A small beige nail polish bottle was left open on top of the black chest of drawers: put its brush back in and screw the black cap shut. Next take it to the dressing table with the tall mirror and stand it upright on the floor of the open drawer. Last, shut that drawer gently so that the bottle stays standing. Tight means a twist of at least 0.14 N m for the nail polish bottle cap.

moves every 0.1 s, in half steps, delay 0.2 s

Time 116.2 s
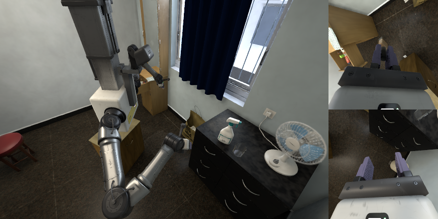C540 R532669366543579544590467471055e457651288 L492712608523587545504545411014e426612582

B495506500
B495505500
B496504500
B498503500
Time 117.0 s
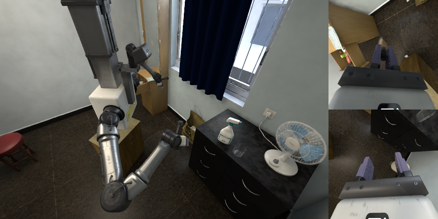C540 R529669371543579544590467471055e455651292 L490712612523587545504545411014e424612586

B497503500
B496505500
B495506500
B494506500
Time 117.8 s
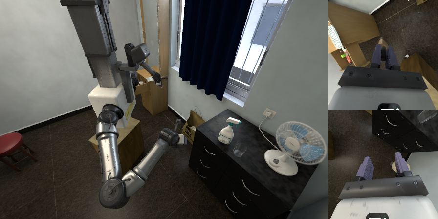C540 R526669374543579544590467472055e452651295 L487712615523587545504545411014e421612590

B493508500
B493508500
B494508500
B494507500
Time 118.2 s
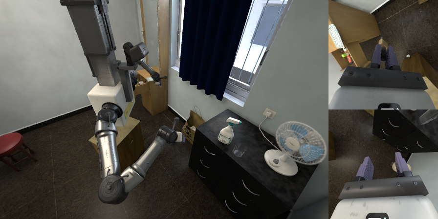C540 R523669378543579544590467472055e449651300 L484712620523587545504545411014e418612594

B494506500
B496506500
B497505500
B497503500
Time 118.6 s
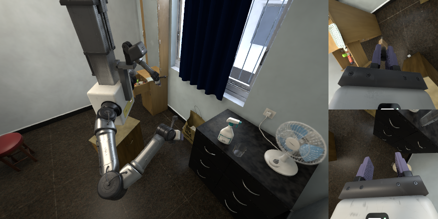C540 R521669381543579544590467472055e447651303 L481712623522587545504545411014e416612597

B497502500
hold
hold
hold
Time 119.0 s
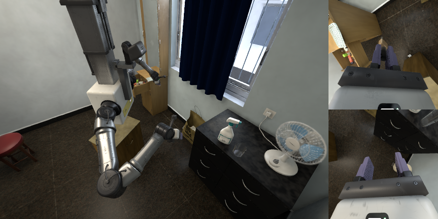C540 R520669383543579544590467472055e446651304 L480712624522587545504545411014e415612598

B500501500
B499501500
B498502500
B498502500
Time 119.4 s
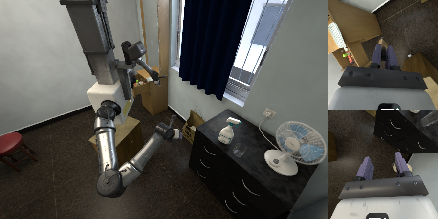C540 R520669383543579544590467472055e446651304 L481712624523587545504545411014e415612598

B498503500
B498503500
B497503500
B497503500
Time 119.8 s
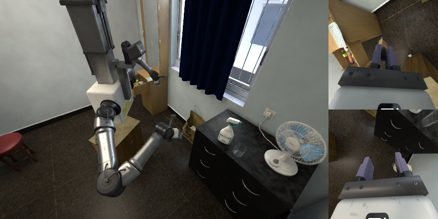C540 R520669384543579544590467472055e446651305 L480712625523587545504545411014e414612599

B497504500
B497504500
B496504500
B496505500
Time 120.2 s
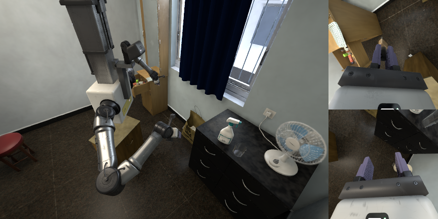C540 R518669385543579544590467472055e444651307 L479712627523587545504545411014e413612601

B496506500
B495506500
B494506500
B495506500
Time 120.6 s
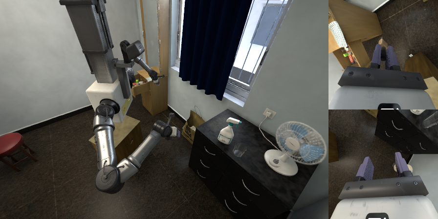C540 R517669387543579544590467472055e443651309 L477712629523587545504545411014e412612603

B495506500
B494507500
B493508500
B493508500
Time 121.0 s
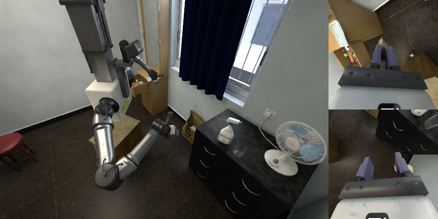C540 R515669390543579544590467472055e441651311 L475712632523587545504545411014e409612606

B493508500
B494508500
B493508500
B492509500
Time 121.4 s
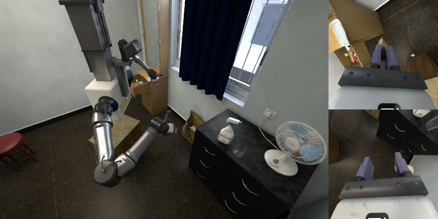C540 R512669394543579544590467472055e438651315 L473712635523587545504545411014e407612609

B492509500
B492510500
B492510500
B491510500
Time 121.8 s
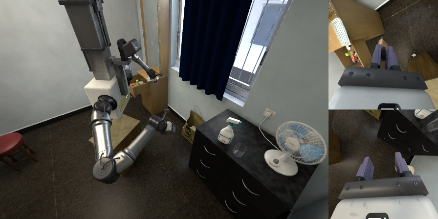C540 R509669398543579544590467472055e435651320 L469712640522587545504545411014e403612614

B491510500
B491511500
B491511500
B491511501
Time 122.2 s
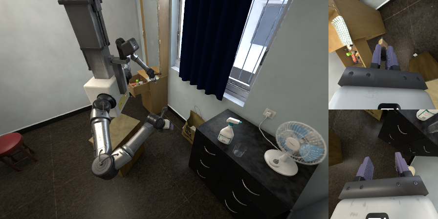C540 R506669402543579544590467472055e432651323 L467712643522587545504545411014e401612617

B491511501
B490511500
B490512500
B490512500
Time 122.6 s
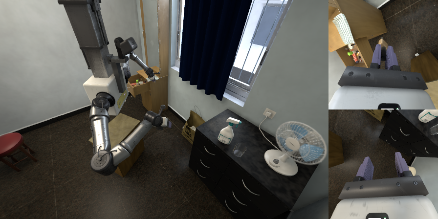C540 R503669407543579544590467472055e429651328 L463712649522587545504545411014e397612622

B489512500
B489512500
B490513500
B490513500
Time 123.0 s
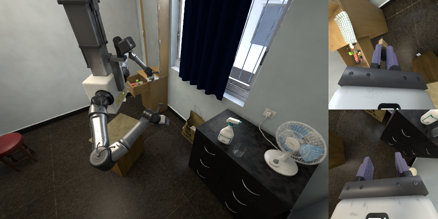C540 R499669412543579544590467472055e425651334 L459712654523587545504545411014e393612628

B489513500
B488513500
B489513500
B489514500
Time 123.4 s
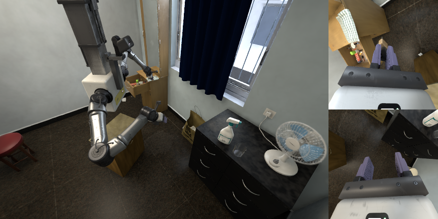C540 R496669418543579544590467472055e421651339 L456712660523587545504545411014e390612633

B489514500
B488514500
B488513500
B488514500
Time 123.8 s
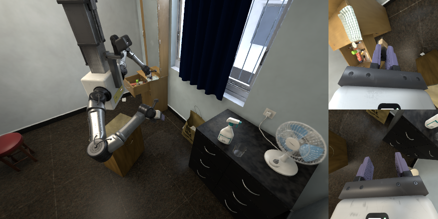C540 R491669425543579544590467472055e416651347 L451712666522587545504545411014e384612641

B489514500
B488514500
B488514500
B488514500
